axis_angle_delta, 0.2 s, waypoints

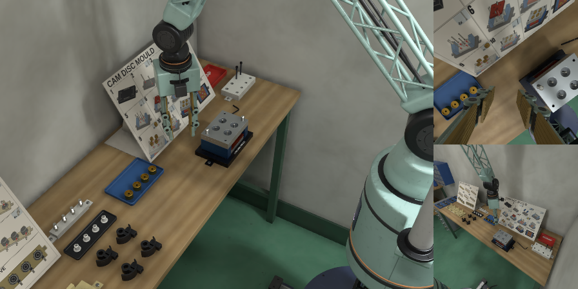R 705 65 139, -1 -2 -100, -71 -70 2, 53. Camera 54 994 1122, 36 -64 -68, -87 -50 1

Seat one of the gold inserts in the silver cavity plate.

position: 4.7 8.9 -5.5; rotation: 0.03 -0.04 -1.00 25.3; gripper: 3.8
